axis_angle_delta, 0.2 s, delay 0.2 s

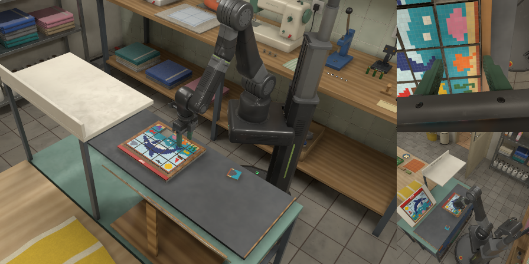R 378 220 47, 0 0 -100, -63 -78 0, 56. Base. Camera 359 1421 1081, -2 -77 -63, -100 -2 6

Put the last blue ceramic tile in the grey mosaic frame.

position: -0.5 0.3 1.4; rotation: -0.18 0.24 0.95 0.3
base: 0.0 0.0 0.0
